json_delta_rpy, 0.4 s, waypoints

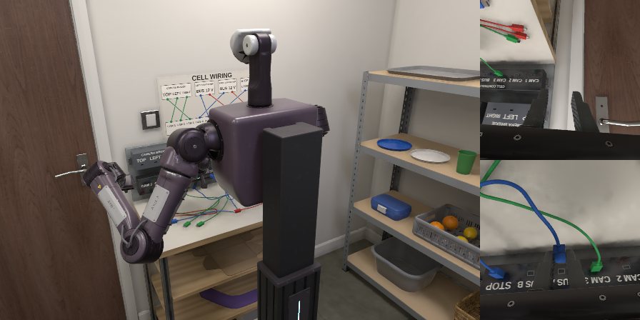R 613 19 95, 61 -2 -79, 1 100 -1, 15. L 487 368 209, 74 -18 -64, 23 97 0, 31. Base. Camera -787 538 792, 82 -45 -36, -49 -87 -2

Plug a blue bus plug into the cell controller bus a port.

{"right": {"position": {"x": 32.7, "y": -0.5, "z": -6.8}, "rotation": {"roll": 0.1, "pitch": -0.2, "yaw": 0.1}, "grip": 0.00}, "left": {"position": {"x": 0.1, "y": -0.2, "z": -0.4}, "rotation": {"roll": 0.1, "pitch": 0.0, "yaw": 0.2}}, "base": {"forward": 0.0, "left": 0.2, "turn_left": 0.0}}
